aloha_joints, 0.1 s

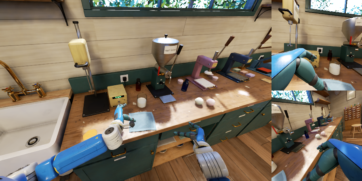R joints -13 17 -10 134 -10 -57 96, 512 -216 969, 69 49 -53, 58 -82 0, 96, tips 15 -12 123, 21 106 124, 4 106 125. L joints 21 39 -46 121 -24 -67 121, 585 95 983, 66 -47 -58, -72 -62 -32, 96, tips 15 12 123, 21 -106 124, 4 -106 125. Torso joints 667. Base. Head 6 36. Camera 140 9 1474, 81 8 -58, 10 -99 0
[0.366, 0.681, -0.806, 2.108, -0.425, -1.162, 2.110, 1.00, 0.015, 0.012, 0.123, 0.021, -0.106, 0.124, 0.004, -0.106, 0.125, -0.224, 0.302, -0.178, 2.334, -0.173, -0.999, 1.667, 1.00, 0.015, -0.012, 0.123, 0.021, 0.106, 0.124, 0.004, 0.106, 0.125, 0.667, 0.000, 0.000, 0.000, 0.101, 0.620]

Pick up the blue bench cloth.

[0.379, 0.602, -0.828, 2.098, -0.369, -1.273, 2.186, 1.00, 0.015, 0.012, 0.123, 0.021, -0.106, 0.124, 0.004, -0.106, 0.125, -0.223, 0.302, -0.178, 2.335, -0.172, -1.002, 1.667, 1.00, 0.015, -0.012, 0.123, 0.021, 0.106, 0.124, 0.004, 0.106, 0.125, 0.666, 0.000, 0.000, 0.000, 0.102, 0.621]
